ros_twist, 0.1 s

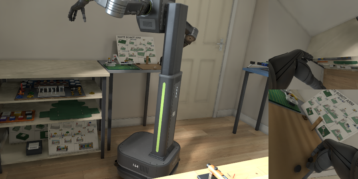R 186 -569 819, 2 0 -100, 98 -18 2, 12, tips 13 22 105, 13 56 106, 6 37 62, -8 34 55, -18 32 50. L 379 401 1196, 0 0 -100, -100 0 0, 81, tips 13 10 103, 18 -89 104, 3 -90 105, -11 -90 102, -24 -88 86. Base. Camera -635 1472 1205, 46 -84 -29, -86 -50 6

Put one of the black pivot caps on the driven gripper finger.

right_twist: {linear: {x: 0.000, y: 0.000, z: 0.000}, angular: {x: 0.00, y: 0.00, z: 0.00}}
right_gripper: {position: 0.009}
right_thumb: {thumb_x: -0.001, thumb_y: 0.042, thumb_z: 0.000}
right_index: {index_x: 0.001, index_y: -0.037, index_z: 0.000}
right_middle: {middle_x: 0.000, middle_y: 0.000, middle_z: 0.000}
right_ring: {ring_x: 0.000, ring_y: 0.000, ring_z: 0.000}
right_little: {little_x: 0.000, little_y: 0.000, little_z: 0.000}
left_twist: {linear: {x: 0.000, y: 0.000, z: 0.000}, angular: {x: 0.00, y: 0.00, z: 0.00}}
left_gripper: {position: 0.081}
left_thumb: {thumb_x: 0.000, thumb_y: 0.000, thumb_z: 0.000}
left_index: {index_x: 0.000, index_y: 0.000, index_z: 0.000}
left_middle: {middle_x: 0.000, middle_y: 0.000, middle_z: 0.000}
left_ring: {ring_x: 0.000, ring_y: 0.000, ring_z: 0.000}
left_little: {little_x: 0.000, little_y: 0.000, little_z: 0.000}
cmd_vel: {linear: {x: 0.000, y: 0.000}, angular: {z: 0.00}}
